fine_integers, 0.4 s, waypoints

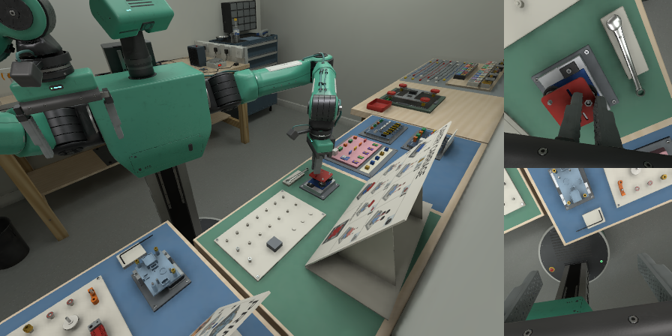R 363 -177 341, 0 0 -100, 0 -100 0, 110. L 412 397 69, 0 0 -100, -90 44 0, 14. Camera 891 -115 556, -71 40 -58, 52 85 -5
36315,-17674,34125,31402,-10,-39,11000,41228,39721,6936,-16585,26668,-8,1393

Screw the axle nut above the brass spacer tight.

36304,-17684,34111,31408,-9,-27,11000,41178,39768,6860,-26853,16299,-8,1393
